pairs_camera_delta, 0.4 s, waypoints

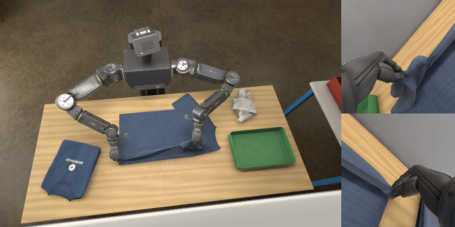R -320 283 1240, 1 58 82, 10 81 -57, 0, tips 11 32 105, 19 42 106, 5 43 106, -11 38 102, -23 40 92. L 143 170 1207, -2 53 85, 11 -84 53, 0, tips 12 -34 105, 19 -44 106, 4 -43 106, -11 -38 102, -23 -40 92. Base. Camera 1320, 1 -44 -90

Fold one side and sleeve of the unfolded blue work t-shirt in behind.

R: position x=+3 y=+26 z=-13 rotation rx=+0.4 ry=-0.4 rz=+0.1 thumb thumb_x=+8 thumb_y=+40 thumb_z=-25 index index_x=-4 index_y=-23 index_z=-13 middle middle_x=-1 middle_y=-13 middle_z=-7 ring ring_x=+0 ring_y=+1 ring_z=+0 little little_x=+0 little_y=+0 little_z=+0 | L: position x=+4 y=+26 z=-14 rotation rx=+0.0 ry=-0.1 rz=+0.5 grip=+1 thumb thumb_x=+7 thumb_y=-40 thumb_z=-26 index index_x=-4 index_y=+25 index_z=-13 middle middle_x=+0 middle_y=+14 middle_z=-8 ring ring_x=+0 ring_y=-1 ring_z=+0 little little_x=+0 little_y=+0 little_z=+0 | base forward=-25 left=+0 turn_left=+0.0
